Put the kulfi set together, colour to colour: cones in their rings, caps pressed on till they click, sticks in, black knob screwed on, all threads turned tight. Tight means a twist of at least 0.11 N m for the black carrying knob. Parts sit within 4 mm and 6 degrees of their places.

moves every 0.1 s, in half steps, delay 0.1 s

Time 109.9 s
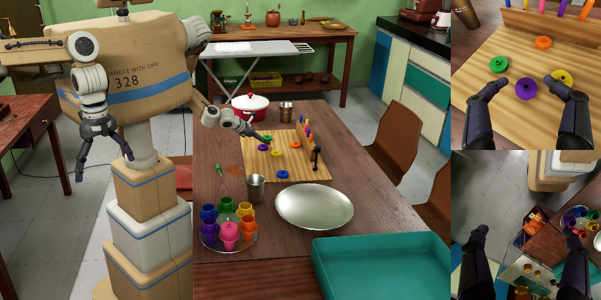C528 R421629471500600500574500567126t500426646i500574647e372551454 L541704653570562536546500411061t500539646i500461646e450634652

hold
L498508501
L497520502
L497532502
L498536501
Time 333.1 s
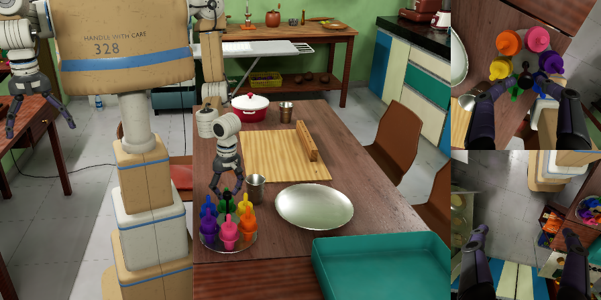C528 R382604478500600500594500534126t500426646i500574647e331525480 L500678508500600500416500445029t500523646i500477646e491618570

L499496503500474500500t500499500i500504501
Lt500493497i500510497
Lt500481492i500527489
Lt500472486i500539478
Lt500474487i500536480
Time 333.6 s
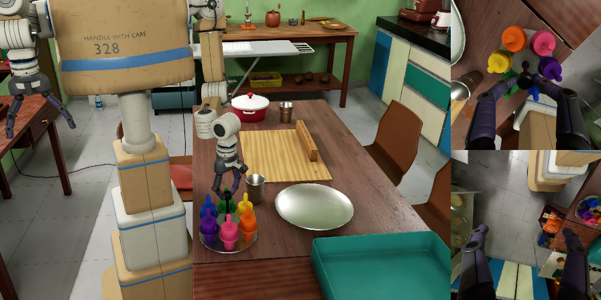C528 R382604478500600500594500534126t500426646i500574647e331525480 L500678508500600500428500431023t500519646i500480646e491618569

L501496504500504500500t500475489i500535482
L501496504500520500500t500477489i500533483
L501496504500542500500
L501496504500566500500t500477490i500533484
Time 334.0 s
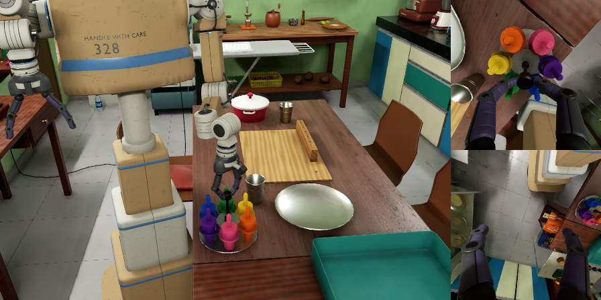C528 R382604478500600500594500534126t500426646i500574647e331525480 L500678508500600500421500438022t500518645i500480646e491618569

L502496503500582500500
L502496503498592501500
L502496503498596501500
L501496502498596501500t500478490i500531484
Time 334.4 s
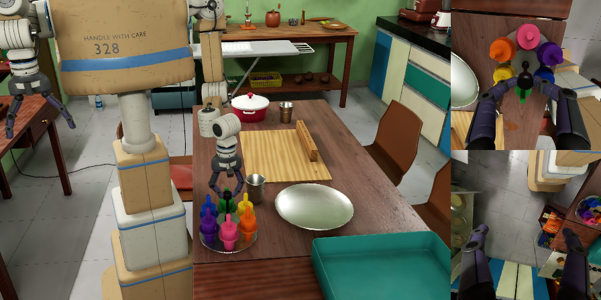C528 R382604478500600500594500534126t500426646i500574647e331525480 L499678508500600500401500489021t500518645i500480646e491619571

L501496502498594501500t500479491i500531485
L501496502498578501500i500530486
L501496502499560498500t500480491
L501496502499536498500
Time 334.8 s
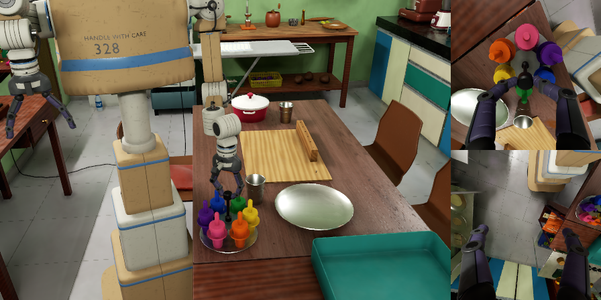C528 R382604478500600500594500534126t500426646i500574647e331525480 L500678508500600500411500546021t500518646i500480646e490620574

L499496503500516500500
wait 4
L499498503
hold
hold
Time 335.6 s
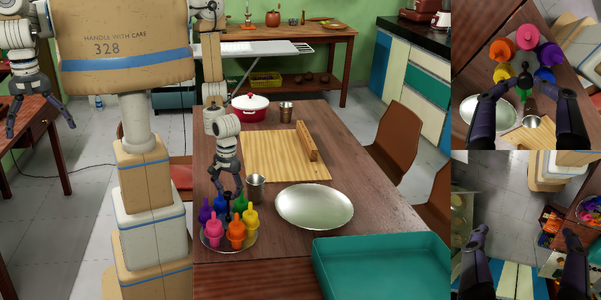C528 R382604478500600500594500534126t500426646i500574647e331525480 L500678508500600500416500554021t500518646i500480646e490620574

L499502503500512500500
L498506504498520501500
L498506504498526501500
L499504503500532500500
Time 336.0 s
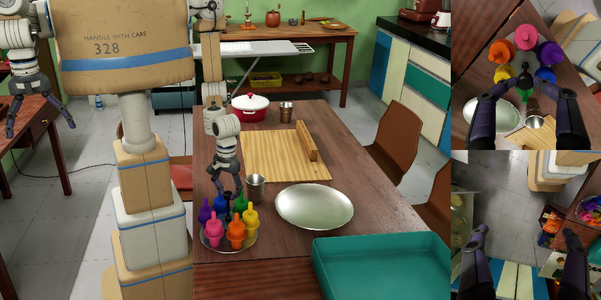C528 R382604478500600500594500534126t500426646i500574647e331525480 L500679508500600499420500560021t500518645i500480646e490620574

L499504503500532500500t500480491i500531485
L501506504500530500500t500479491i500532484
L503504508500520500500
L504504507
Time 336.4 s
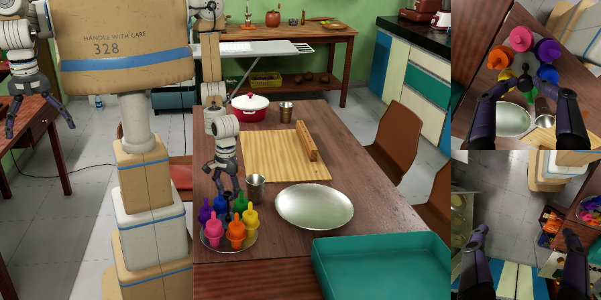C528 R382604478500600500594500534126t500426646i500574647e331525480 L499679508500600499433501574020t500517645i500481646e489620575

Lt500479491i500532484
hold
Lt500484494i500525489
L504500507t500495498i500509497
L506496506t500501500i500499500
Lt500503500i500497500
L504494507t500501500i500499500
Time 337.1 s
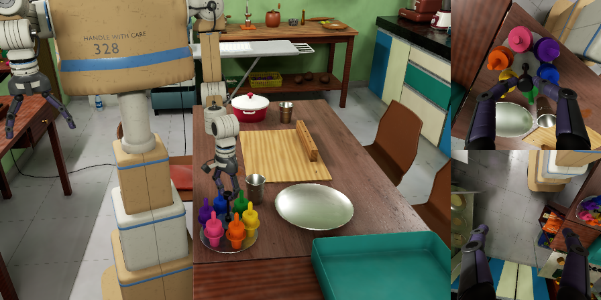C528 R382604478500600500594500534126t500426646i500574647e331525480 L499678508500600499434500575022t500518645i500480646e490620575

L503484505t500501500i500498500
L502466503t500510500i500491500
L503438501t500526500i500476500
L501420502t500524500i500480500
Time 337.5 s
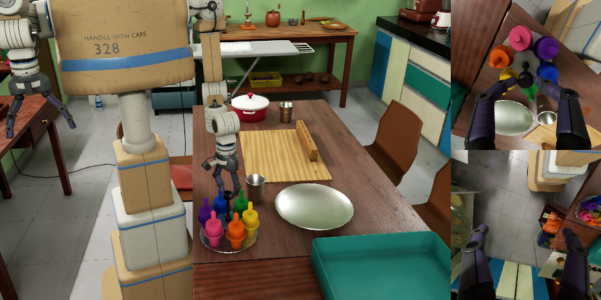C528 R382604478500600500594500534126t500426646i500574647e331525480 L499675508500600500434500575029t500522646i500476646e491620575

L502426503t500514500
L501450504t500503500i500496500
L502476503
L501490502
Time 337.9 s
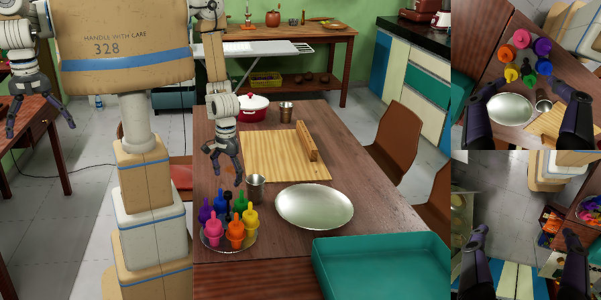C528 R382604478500600500594500534126t500426646i500574647e331525480 L499662508500600499434501575071t500544646i500457646e495619574

hold
hold
L499498503
hold
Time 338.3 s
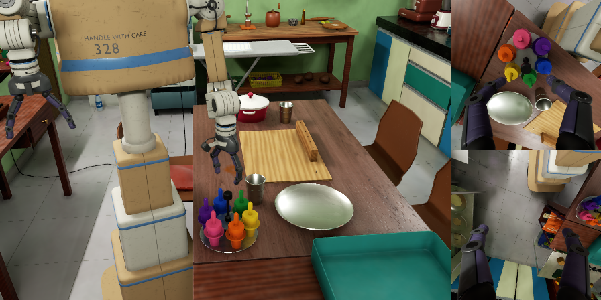C528 R382604478500600500594500534126t500426646i500574647e331525480 L500661508500600500434500575070t500544646i500457647e495619573

hold
hold
hold
hold
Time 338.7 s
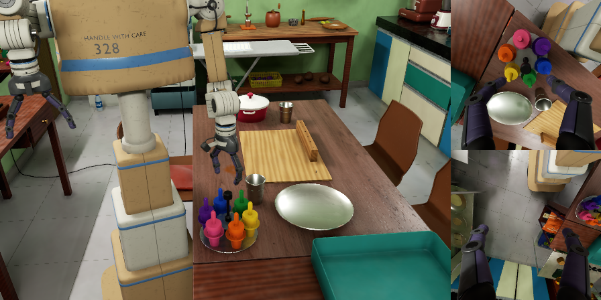C528 R382604478500600500594500534126t500426646i500574647e331525480 L499661508500600500434500575070t500544646i500457647e495619573

hold
hold
hold
hold
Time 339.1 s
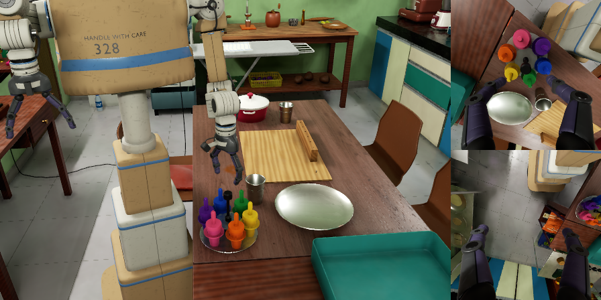C528 R382604478500600500594500534126t500426646i500574647e331525480 L499661508500600500434500575070t500544646i500457647e495619573

done
